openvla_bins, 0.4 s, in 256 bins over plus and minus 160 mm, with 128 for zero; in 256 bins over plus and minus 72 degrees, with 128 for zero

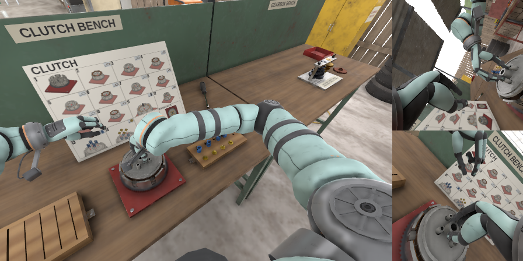R -168 80 518, -9 71 70, -64 -58 51, 16, tips 12 23 105, 22 52 106, 5 52 105. L -276 -1 481, 38 9 92, -74 62 25, 5, tips 13 -27 105, 13 -52 106, 6 -37 62. Base. Head -29 41. Camera 550, 5 -70 -71

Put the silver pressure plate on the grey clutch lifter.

128 134 133 128 128 128 6 129 128 128 128 127 128 128 128 128 128 128 128 128 128 128 16 128 128 128 128 128 128 128 128 128 128 128 128 128 128
